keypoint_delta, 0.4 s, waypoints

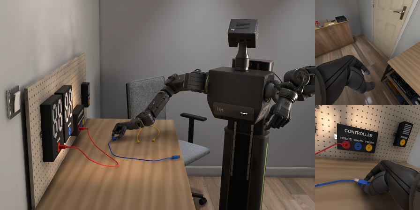R -210 637 1812, -48 78 -40, -84 -28 47, 2, tips 13 28 104, 13 48 105, 5 38 53, -9 35 48, -18 34 44. L 398 373 1231, -47 84 29, 12 -26 96, 13, tips 12 -21 104, 13 -57 105, 6 -36 62, -8 -34 55, -18 -32 50. Base. Camera 654, 1 24 97, 100 -3 0

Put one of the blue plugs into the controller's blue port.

R491474502511503498519510496t500507498i501491497m500500500r500500500l500500500 L500500500500499504499501496t500500501i500500500r500499500l500500499 B500500500
